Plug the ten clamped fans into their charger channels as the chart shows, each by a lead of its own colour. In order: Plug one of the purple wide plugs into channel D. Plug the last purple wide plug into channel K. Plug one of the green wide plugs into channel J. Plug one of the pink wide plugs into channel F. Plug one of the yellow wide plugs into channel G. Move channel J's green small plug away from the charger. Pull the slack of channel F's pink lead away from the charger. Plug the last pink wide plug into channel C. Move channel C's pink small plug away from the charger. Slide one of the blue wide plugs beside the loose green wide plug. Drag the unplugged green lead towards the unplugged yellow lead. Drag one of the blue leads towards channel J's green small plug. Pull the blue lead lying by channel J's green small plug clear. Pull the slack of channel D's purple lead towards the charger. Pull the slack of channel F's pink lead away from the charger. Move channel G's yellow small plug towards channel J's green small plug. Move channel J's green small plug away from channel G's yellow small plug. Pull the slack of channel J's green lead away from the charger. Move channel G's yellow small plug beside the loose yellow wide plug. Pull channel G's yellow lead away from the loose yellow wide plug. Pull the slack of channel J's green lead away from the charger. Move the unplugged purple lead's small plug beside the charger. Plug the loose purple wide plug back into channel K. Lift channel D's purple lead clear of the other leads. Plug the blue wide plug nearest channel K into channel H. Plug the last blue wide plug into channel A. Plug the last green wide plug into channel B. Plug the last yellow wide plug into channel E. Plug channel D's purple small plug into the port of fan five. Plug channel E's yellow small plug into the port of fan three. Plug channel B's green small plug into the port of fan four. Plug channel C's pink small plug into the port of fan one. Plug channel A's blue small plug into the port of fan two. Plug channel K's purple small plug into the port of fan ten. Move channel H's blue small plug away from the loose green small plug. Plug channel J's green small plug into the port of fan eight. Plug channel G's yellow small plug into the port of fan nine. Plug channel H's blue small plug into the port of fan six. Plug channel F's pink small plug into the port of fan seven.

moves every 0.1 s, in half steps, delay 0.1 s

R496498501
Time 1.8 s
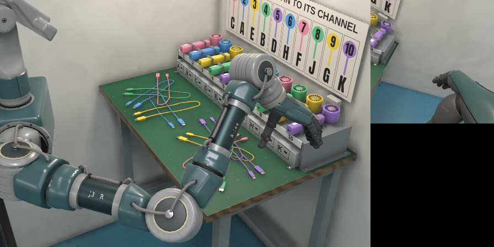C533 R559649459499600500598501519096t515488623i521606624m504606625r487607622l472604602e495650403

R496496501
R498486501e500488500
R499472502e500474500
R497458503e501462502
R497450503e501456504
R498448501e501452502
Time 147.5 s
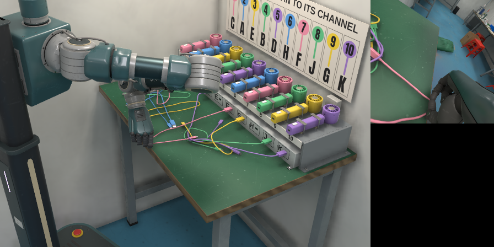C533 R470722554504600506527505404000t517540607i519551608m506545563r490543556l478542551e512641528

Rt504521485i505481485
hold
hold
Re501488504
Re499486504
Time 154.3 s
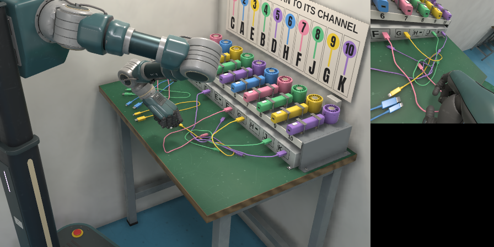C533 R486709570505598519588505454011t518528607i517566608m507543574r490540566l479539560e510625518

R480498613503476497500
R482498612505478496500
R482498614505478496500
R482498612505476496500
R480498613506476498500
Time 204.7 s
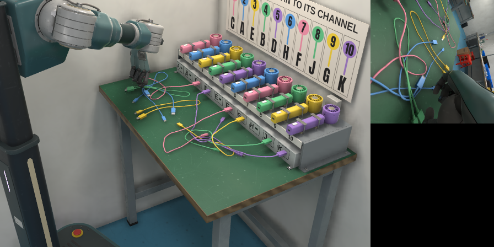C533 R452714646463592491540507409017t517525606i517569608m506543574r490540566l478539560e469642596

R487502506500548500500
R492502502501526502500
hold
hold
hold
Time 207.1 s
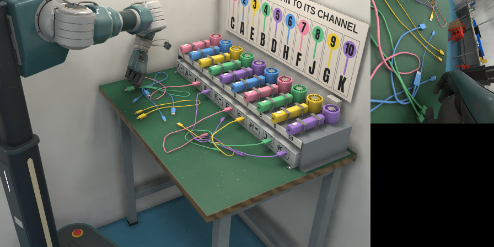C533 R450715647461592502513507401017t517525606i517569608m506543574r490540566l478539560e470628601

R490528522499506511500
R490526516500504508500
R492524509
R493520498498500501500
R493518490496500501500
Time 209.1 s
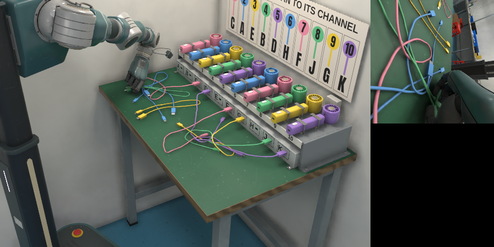C533 R448722651454589502508506401012t517528607i517567607m506543574r490540566l478539560e448641606

R498508499t501507497i502492497m500500497r500500497l501500497
Rt501509497i502490497m500500497r500500497
Rt501509497m500500497r500500497l501500497
Rt501507498i501493499m500500497r500500497l501500497
Rt500506498i500494499m500500497r500500497
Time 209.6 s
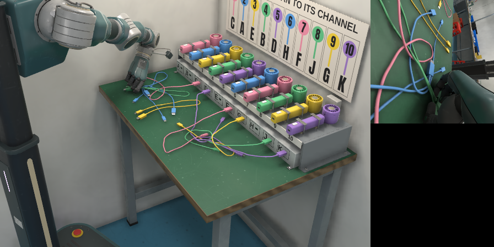C533 R448723652454589502508507401001t518535604i519559604m507543570r490540562l479539556e448641605

Rt500505499i500495500m500500497r500500497l500500498
Rt500505499i501494500m500500497r500501497l500500498
Rt500505498m500500497l500501498
Rt501506497i501494499m500500497r500501498
Ri501494499m500501498l500501499
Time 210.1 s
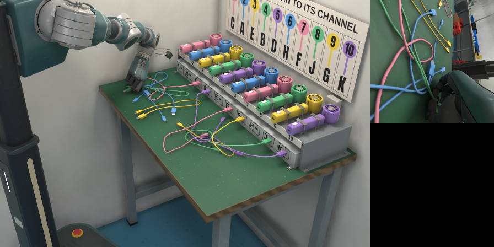C533 R448723652454589502508507401000t518539604i519556604m507543565r490541558l479540552e448641605

R499502496t501506498i501494499m500501498r499501498l500501499e506498500
R499498498i501493499m500501499e513490502
R499492498t500507497r500501499l500501499e524480503
R501484496499498498500t500508496i501493497r500502499e534466502
R500474492501496498500t500507497i500494498e549452504
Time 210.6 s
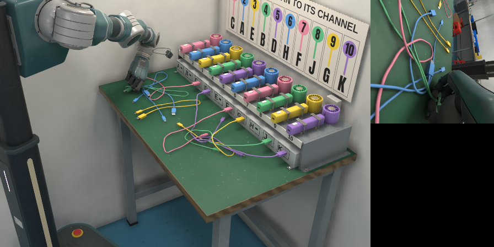C533 R448722652454589502508507401000t518539605i520554606m507545563r490542556l478541551e450639606

R502466485500492494500t500504499i500497500e552442501
R504464478502484491500t500503499e551438495
R510468465504470486500t500504498e553438490
R515474454507458481500e554438486
R519480446508452479500t501506497i501496498e551448482
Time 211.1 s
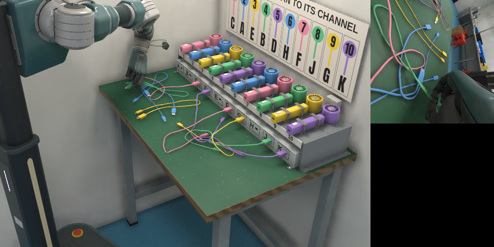C533 R450715647462592498525508403000t518539606i519554607m507545563r490543556l478541551e464624605

R521486444508452479500t501507497i501494498e549464477
R521494446509456481500t501508496i501493497e546478473
R522502449510458484500t501509495i501492496e547496469
R523508451509460487500t501511494i501491495e543504468
R523510451509462487500e543510464
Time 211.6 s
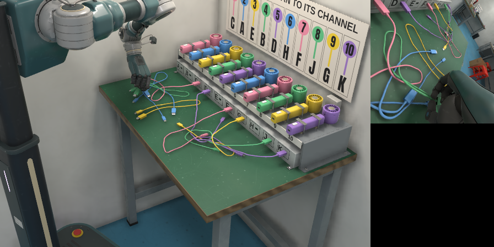C533 R457713633479598495562509422000t518539606i519554607m507545563r490543556l478541551e477614599

R523510451510462486500i502491495e543516462
R520508456511466488500e540522461
R511506474506480492500
R502502491
hold
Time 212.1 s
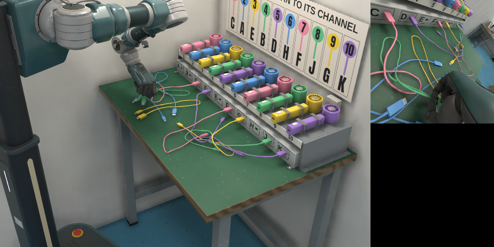C533 R462715624489599498580508441000t518539606i519554607m507545563r490543556l478541551e487617590

Rt501507496i501494497
Rt501505497i501496498
hold
hold
Rt500505497
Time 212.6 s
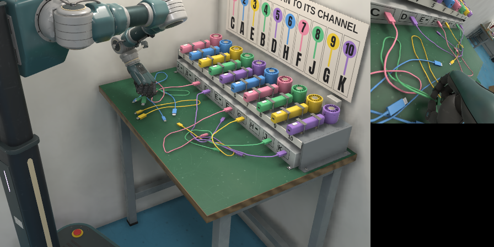C533 R462716624489599497580507441000t518539606i519554607m507545563r490543556l478541551e487617590

hold
hold
hold
hold
hold
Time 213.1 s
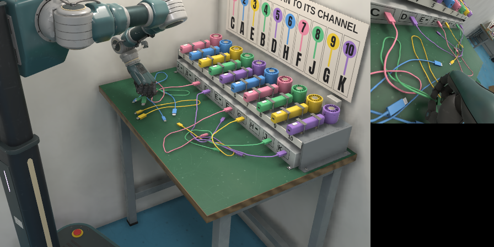C533 R462716624489599497580507441000t518539606i519554607m507545563r490543556l478541551e487617590

hold
hold
hold
hold
hold
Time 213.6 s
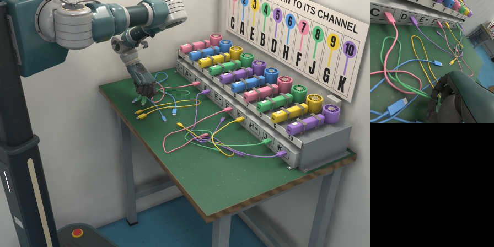C533 R462716624489599497580507441000t518539606i519554607m507545563r490543556l478541551e487617590

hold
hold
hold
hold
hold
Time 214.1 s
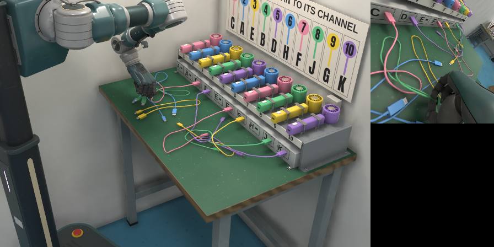C533 R462716624489599497580507441000t518539606i519554607m507545563r490543556l478541551e487617590

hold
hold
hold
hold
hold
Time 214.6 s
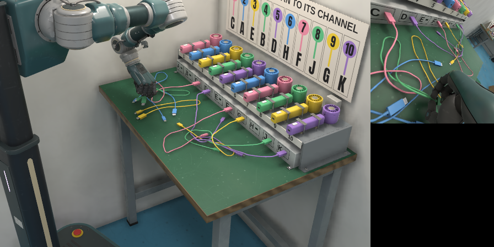C533 R462716624489599497580507441000t518539606i519554607m507545563r490543556l478541551e487617590

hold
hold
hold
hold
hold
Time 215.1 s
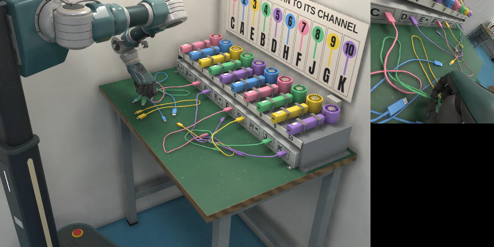C533 R462716624489599497580507441000t518539606i519554607m507545563r490543556l478541551e487617590

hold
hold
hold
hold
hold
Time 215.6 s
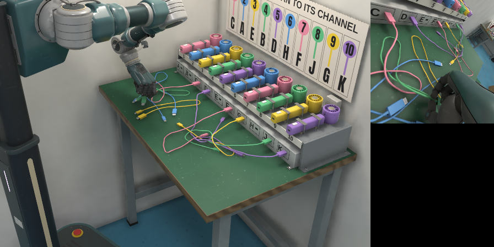C533 R462716624489599497580507441000t518539606i519554607m507545563r490543556l478541551e487617590

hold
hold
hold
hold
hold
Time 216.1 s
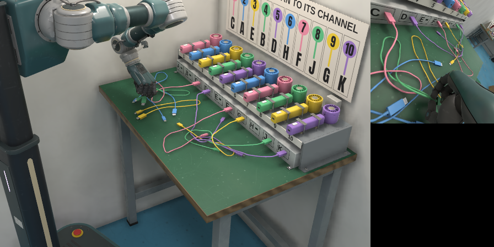C533 R462716624489599497580507441000t518539606i519554607m507545563r490543556l478541551e487617590

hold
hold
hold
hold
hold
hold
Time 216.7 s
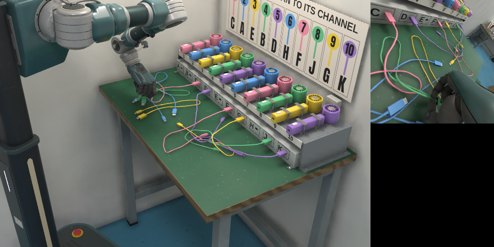C533 R462716624489599497580507441000t518539606i519554607m507545563r490543556l478541551e487617590

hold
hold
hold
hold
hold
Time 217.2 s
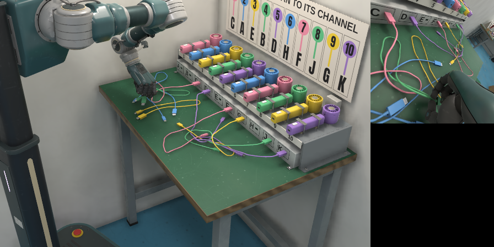C533 R462716624489599497580507441000t518539606i519554607m507545563r490543556l478541551e487617590

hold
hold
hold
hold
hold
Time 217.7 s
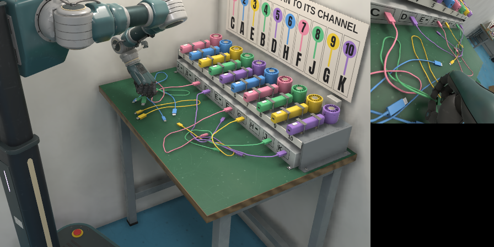C533 R462716624489599497580507441000t518539606i519554607m507545563r490543556l478541551e487617590

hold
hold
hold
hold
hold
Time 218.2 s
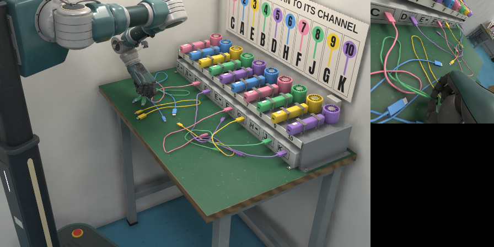C533 R462716624489599497580507441000t518539606i519554607m507545563r490543556l478541551e487617590

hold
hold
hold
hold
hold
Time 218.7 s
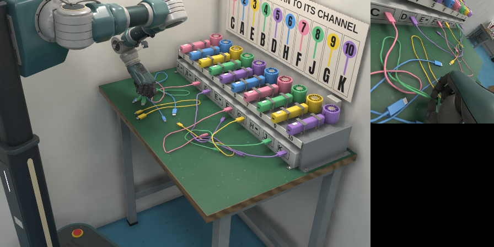C533 R462716624489599497580507441000t518539606i519554607m507545563r490543556l478541551e487617590

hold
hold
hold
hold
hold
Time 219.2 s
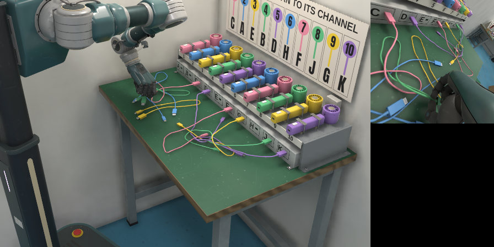C533 R462716624489599497580507441000t518539606i519554607m507545563r490543556l478541551e487617590

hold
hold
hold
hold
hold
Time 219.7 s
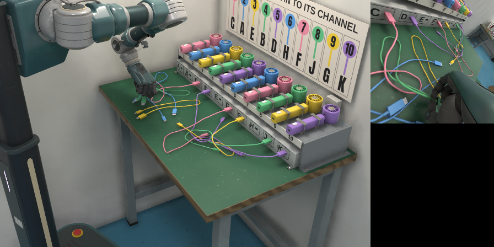C533 R462716624489599497580507441000t518539606i519554607m507545563r490543556l478541551e487617590

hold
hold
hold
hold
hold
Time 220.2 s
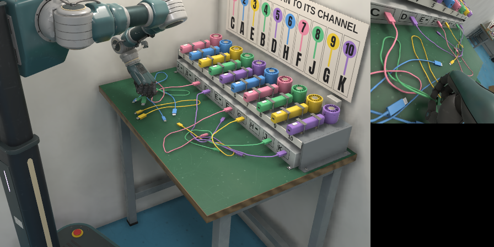C533 R462716624489599497580507441000t518539606i519554607m507545563r490543556l478541551e487617590

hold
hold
R490510488505512496500e509524487
R483520478508526493500e511544480
R483526478508526493500t500506497e507548481
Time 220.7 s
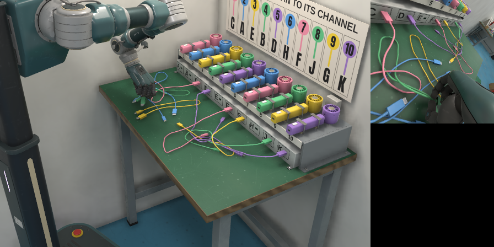C533 R461717623491600500577507437000t518539606i519554607m507545563r490543556l478541551e488619589

R488522489507516496500t500505497e502538487
R492522494505508496500e499534490
R495522497503506497500e498530492
R498514499e498520494
hold
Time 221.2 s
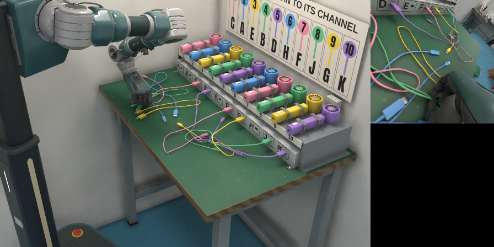C533 R459723621495600505569508428000t517539606i519554607m507545563r490543556l478541551e488629586

hold
hold
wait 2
R498500501
hold
hold
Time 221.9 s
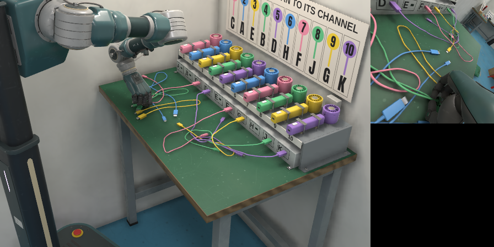C533 R459723621495600505569508428000t517539606i519554607m507545563r490543556l478541551e488630586

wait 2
Rt501503499i500498499m500500501r500499501l500500501
Rt500497500i499504500m500499505r500499502l500500503
Rt500491501i498510500m500498508r500497506l501498507
Rt500490501i498511501m500500506r500498506l501498505
Rm500500504r500499504
Rt500496500m500500504r500500502l500500502
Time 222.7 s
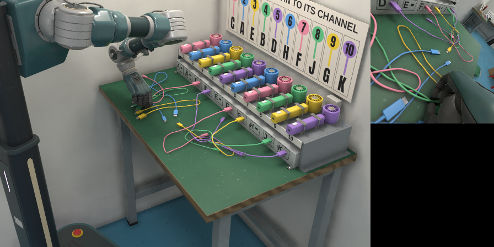C533 R459723621495600506569508428006t517532607i518562607m507543570r490540561l479540556e488630586

Ri500502500r500500502
Rr500500502l500500502
Rr500500502
Rr500500502
R498492501
